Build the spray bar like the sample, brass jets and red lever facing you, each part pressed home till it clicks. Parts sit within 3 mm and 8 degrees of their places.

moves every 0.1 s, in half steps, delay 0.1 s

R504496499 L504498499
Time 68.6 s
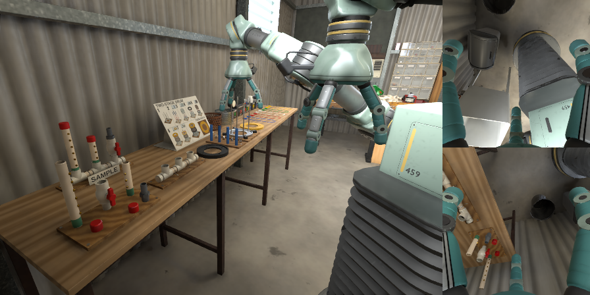C520 R518532454500600500530500405142t500418647i571541647m429541647e562498404 L553528348500600500470500596142t500582647i571459647m429459647e602487301

B502499498
B506497493
R502498499 B513494485
B520491477
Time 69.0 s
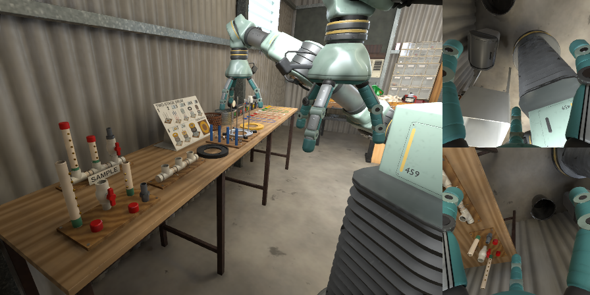C520 R518531456500600500528500404142t500418647i571541647m429541647e559498407 L551527350500600500472500596142t500582647i571459647m429459647e598487302

B527488470
B533485463
B538483456
B543480450
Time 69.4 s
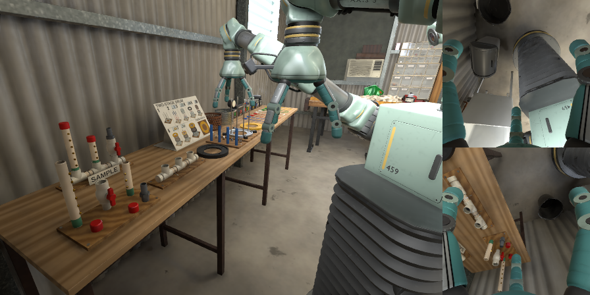C520 R511532472500600500518500402142t500418647i571541647m429541647e548498419 L534528363500600500482500598142t500582647i571459647m429459647e577487311

B547478445
B550475441
B553474438
B556472435
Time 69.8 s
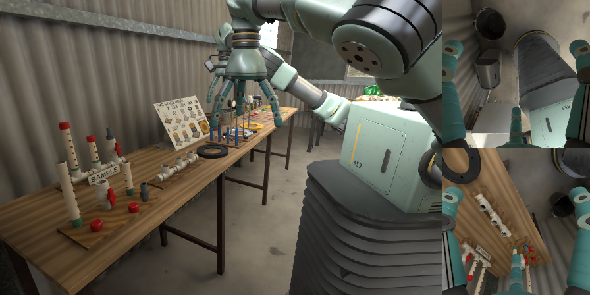C520 R506532499500600500502500400142t500418647i571541647m429541647e534498440 L511528388500600500498500600142t500582647i571459647m429459647e545487329

B557472433
B558471432
B557472433
B557472434
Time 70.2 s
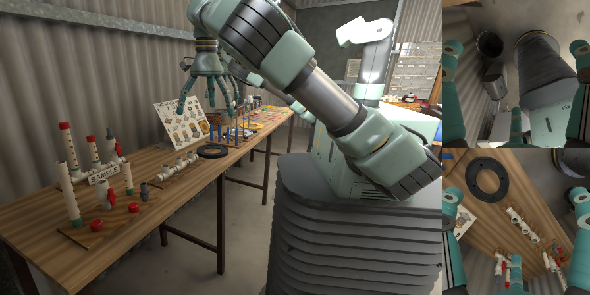C520 R505532527500600500486500401142t500418647i571541647m429541647e524498461 L491528417500600500514500599142t500582647i571459647m429459647e519487349

B554473436
B552474439
B548476443
B545479448
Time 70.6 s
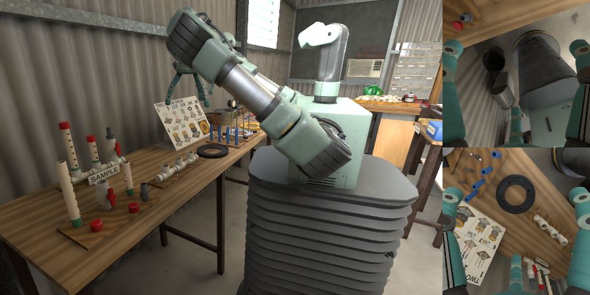C520 R509532557500600500468500405142t500418647i571541647m429541647e516498488 L476528451500600500532500595142t500582647i571459647m429459647e491487380

B540481454
B535484460
B529487466
B523490473
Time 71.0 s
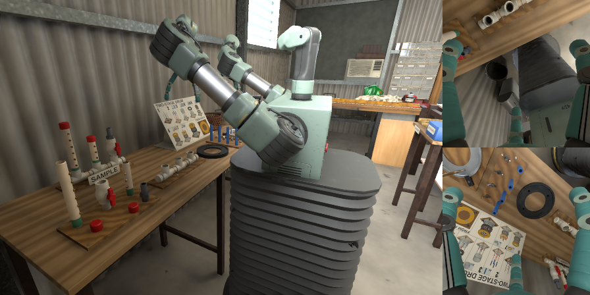C520 R515532578500600500457500410142t500418647i571541647m429541647e514497510 L469528477500600500543500590142t500582647i571459647m429459647e474486406

B517493481
B510496489
hold
hold
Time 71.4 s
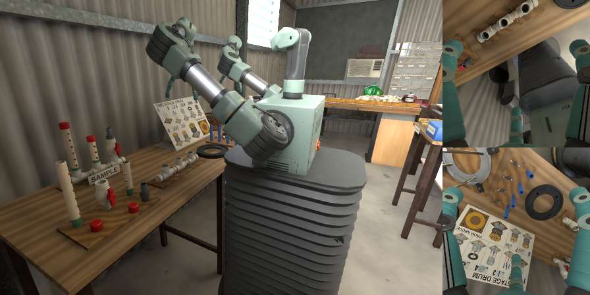C520 R518532586500600500452500412142t500418647i571541647m429541647e513497519 L467528487500600500548500588142t500582647i571459647m429459647e467486418

hold
hold
hold
hold
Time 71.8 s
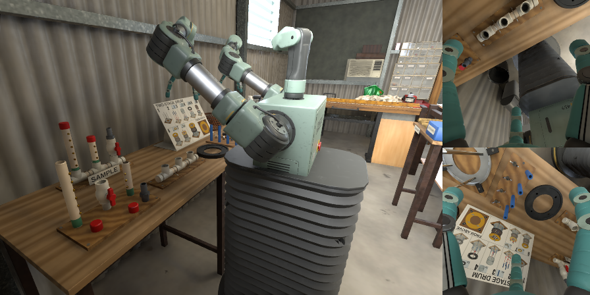C520 R518532585500600500452500412142t500418647i571541647m429541647e513498520 L468528486500600500548500588142t500582647i571459647m429459647e467487418

hold
hold
hold
hold
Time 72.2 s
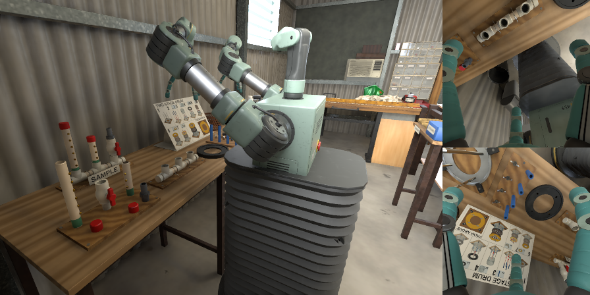C520 R518532585500600500452500412142t500418647i571541647m429541647e513498520 L467528486500600500548500588142t500582647i571459647m429459647e467487418

hold
hold
hold
R501498498
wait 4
L486510479t500493500i494503500m506503500
L468522459500502500500t500488500i489506500m511506500
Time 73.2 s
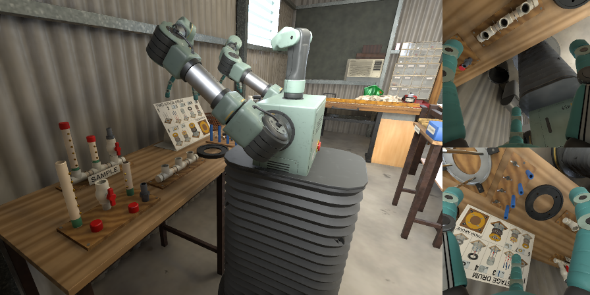C520 R518532585500600500452500412142t500418647i571541647m429541647e513498520 L467528486500600500548500588142t500582647i571459647m429459647e467487418

L442540431500508500500t500489500i490506500m510506500
L426550410500514500500t500491500i491506500m509506500
L414560395500520500500t500494500i491506500m509506500
L410564389500522500500t500495500i490506500m510506500
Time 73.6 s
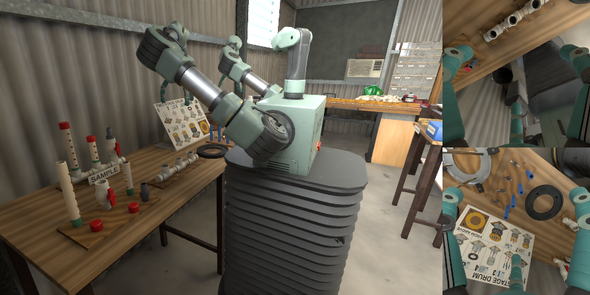C520 R518532585500600500452500412142t500418647i571541647m429541647e513498520 L458535475500600500552500585119t500568647i558467647m442467647e459492404

L410566389500524500500t500495500i490505500m510505500
L410566389500524500500t500493500i490505500m510505500
L413566391500524500500t500492500i490505500m510505500
L410566389500524500500t500492500i490506500m510506500
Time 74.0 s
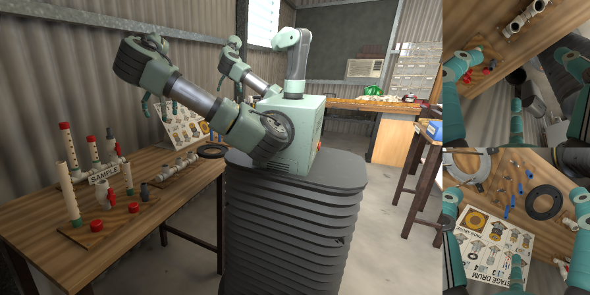C520 R518532585500600500452500412142t500418647i571541647m429541647e513498520 L444545459500600500562500578099t500562647i548472647m452472647e454498390

L411568391500526500500t500492500i490506500m510506500
L411568391500526500500t500492500i496503500m504503500
L413568393500526500500t500491500i496503500m504503500
L413570393498524501500t500490500i497502500m503502500
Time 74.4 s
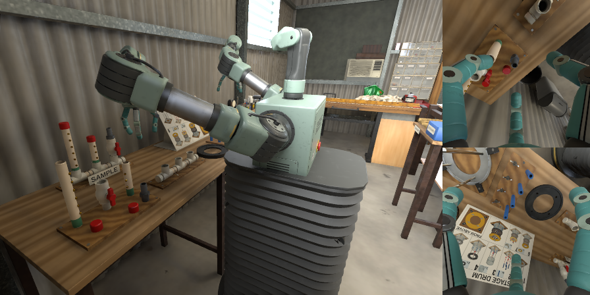C520 R518532585500600500452500412142t500418647i571541647m429541647e513498520 L428557441500600501573499568075t500552647i537479647m463479647e452506374

L414572395499524502500t500496499i493504498m507504498
L417574398499522502500t500481496i474515491m526515491
L426572410501518502500t500496499i496502499m504502499
L438566423500512500500t500499501i506496502m494496502
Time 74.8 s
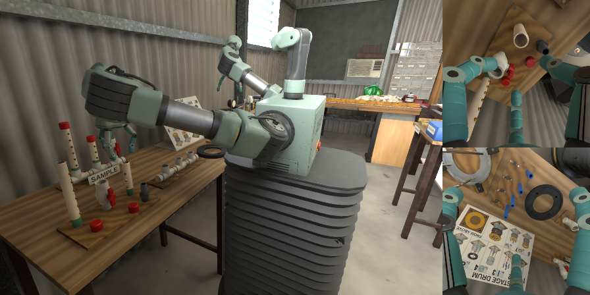C520 R518532585500600500452500412142t500418647i571541647m429541647e513498520 L411571420500600500583500556042t500536645i522487643m478487643e451516361

L460558451
L478548473
L494528491501502502500
hold
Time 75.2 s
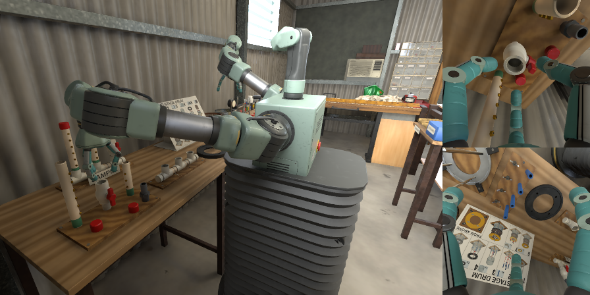C520 R518532585500600500452500412142t500418647i571541647m429541647e513498520 L404581412501600500585499553062t500540647i533481647m467481647e451521358

hold
L504496501
hold
hold
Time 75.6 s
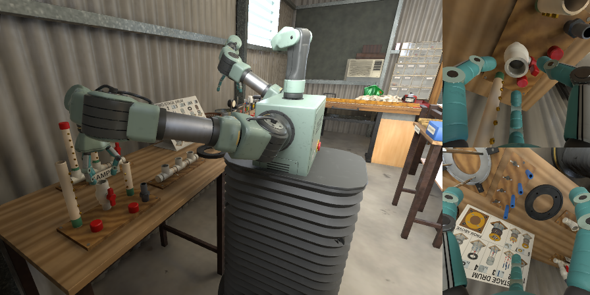C520 R518532585500600500452500412142t500418647i571541647m429541647e513498520 L404582412500600501585500552062t500540647i534480647m466480647e451522358

hold
L504496501
L506494500
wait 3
L502518501498500501500t500496500i497502500m503502500
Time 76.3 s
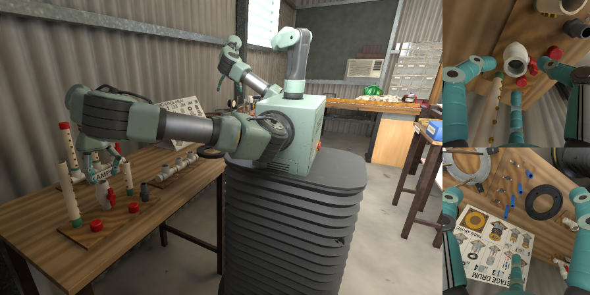C520 R518532585500600500452500412142t500418647i571541647m429541647e513498520 L405582412500600500585500552062t500540647i534480647m466480647e451521358

L501538502t500492498i490506497m510506497
L501550502t500497500i497502500m503502500
L501546502t500491498i489506497m511506497
L502528501t500498501i499500501m501500501
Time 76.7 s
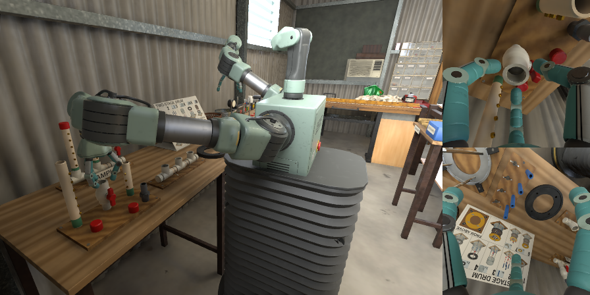C520 R518532585500600500452500412142t500418647i571541647m429541647e513498520 L404588412500600500585500552050t500534646i528484646m472484646e450524358

Lt500491501i493504501m507504501
Lt500495499i494504499m506504499
Lt500482492i478513489m522513489
Lt500475486i469518479m531518479
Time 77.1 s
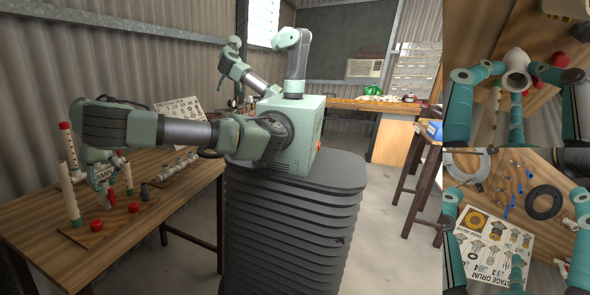C520 R518532585500600500452500412142t500418647i571541647m429541647e513498520 L404591412500600500585500552034t500526645i521488645m478488645e450526358

L502492499t500476488i470517481
L502470501t500474487i468518479m532519478
L502440501t500473486i468518478m533520477
L506400507
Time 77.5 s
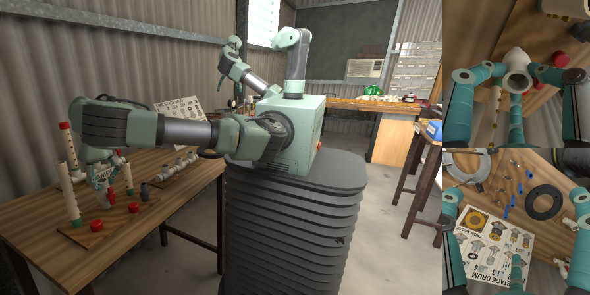C520 R518532585500600500452500412142t500418647i571541647m429541647e513498520 L404589412500600500585500552032t500525645i520488644m480487645e450526358

L509372512
L519352526
L530350542
L544362565
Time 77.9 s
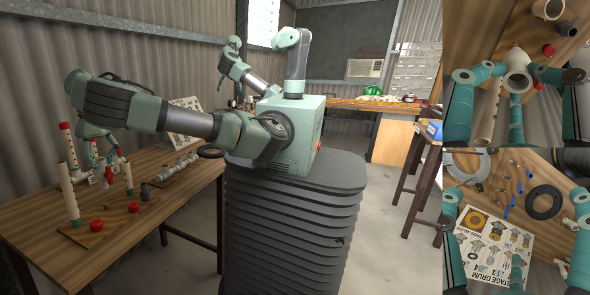C520 R518532585500600500452500412142t500418647i571541647m429541647e513498520 L406565415500600500585500552032t500525645i520488644m480487645e452512362

L556380584m532521477
L567406604
L575430617
L582456627
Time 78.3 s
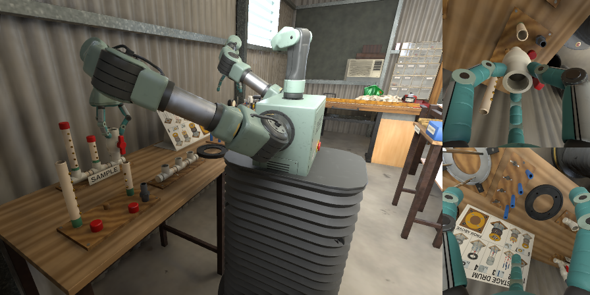C520 R518532585500600500452500412142t500418647i571541647m429541647e513498520 L414549429500600500585500552032t500525645i519488644m480487645e454503370

L583474631
L585492632
L585506632
L585516630
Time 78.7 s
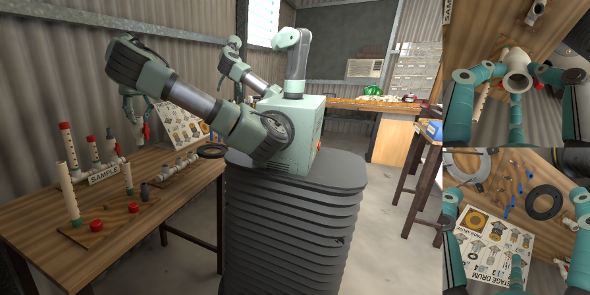C520 R518532585500600500452500412142t500418647i571541647m429541647e513498520 L430546454500600499585501552032t500525645i519488644m480487645e454498389

L585522630
L585526630i469519478m532522477
L584530629
L582536627e514530622
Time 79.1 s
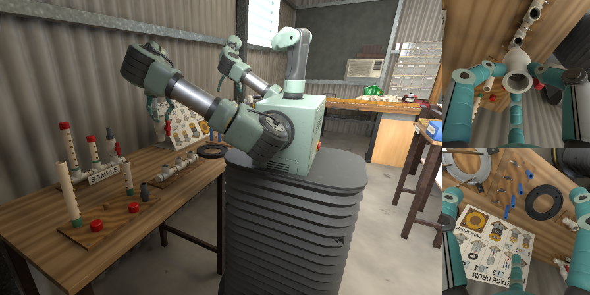C520 R518532585500600500452500412142t500418647i571541647m429541647e513498520 L442550474500600499585501552032t500525645i519489644m479488645e454499403

L581542625e519538623
L578550622
L575558617
L565568596
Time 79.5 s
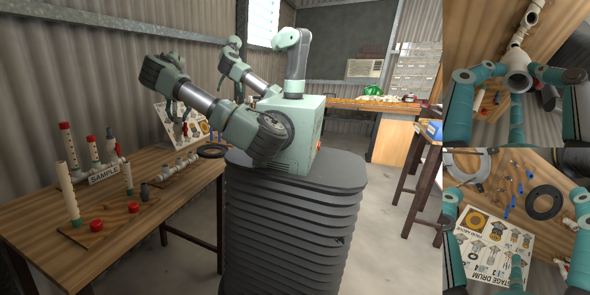C520 R518532585500600500452500412142t500418647i571541647m429541647e513498520 L457559498500600499585500552032t500525645i519489644m479488645e459506428

L550574571
L529568540
L513554517m532522476
L503532503
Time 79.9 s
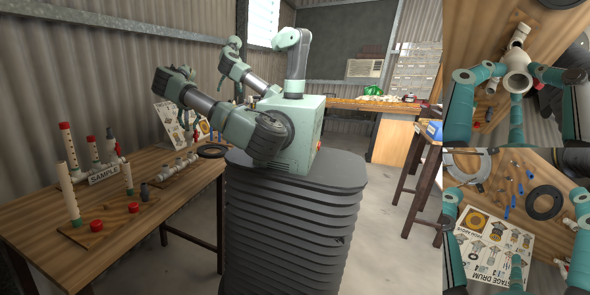C520 R518532586500600500452500412142t500418647i571541647m429541647e513498520 L464571508500600499585500552032t500525645i519489644m479488645e461513438

L503514497
hold
hold
hold
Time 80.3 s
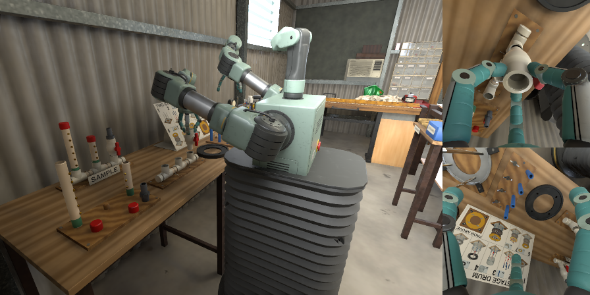C520 R518532585500600500452500412142t500418647i571541647m429541647e513498520 L464573508500600500585500552032t500525645i519489644m479488645e460515438

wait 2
L498496494
L498496492
Li470519479m531523476
hold
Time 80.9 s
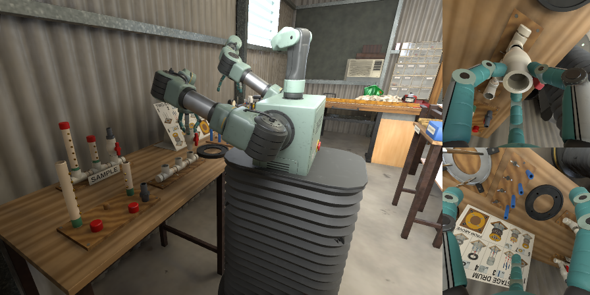C520 R518532585500600500452500412142t500418647i571541647m429541647e513498520 L463573508500600500585500552032t500525645i519489644m479488645e460515437

hold
L501506496501498498500
L498514494501496496500
L498522494
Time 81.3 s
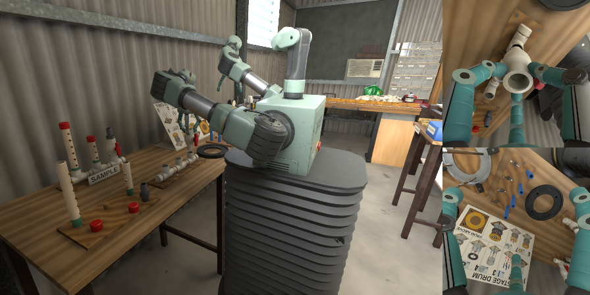C520 R518532585500600500452500412142t500418647i571541647m429541647e513498520 L463574508500600500585500553032t500525645i519489644m479489645e460515437

L498522494
L501526496
L501528498
L501522498
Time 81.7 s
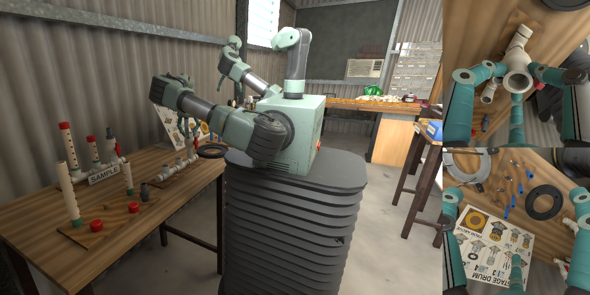C520 R518532585500600500452500412142t500418647i571541647m429541647e513498520 L463579508502600500584498554032t500525645i519489644m479489645e458519437

hold
hold
hold
L501500498t500468482i466521473m537524469
L501504498t500463476i461524464m541526460
